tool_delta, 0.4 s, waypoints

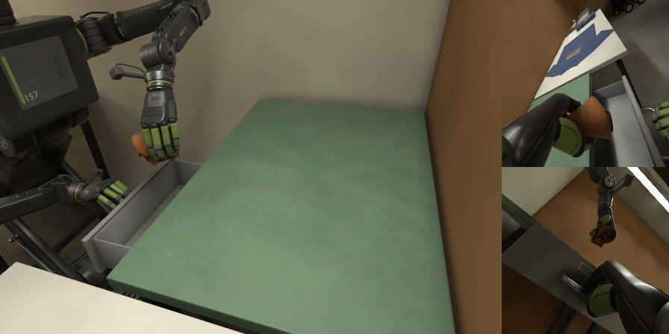R -371 569 714, 77 57 -28, 54 -82 -18, 0, tips 16 40 123, 21 52 124, 6 49 125, -12 55 121, -27 56 110. L -243 383 684, 1 100 -4, -2 4 100, 24, tips 16 -26 124, 21 -65 125, 4 -64 125, -13 -60 122, -28 -62 109. Base. Camera 1271, -4 55 84, 100 7 0

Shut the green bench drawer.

R500483477500501502500t504534481i498482490m499490495r500496498l500495499 L541503509499501527497t500499500i500502499m500501499r500500500l500499500
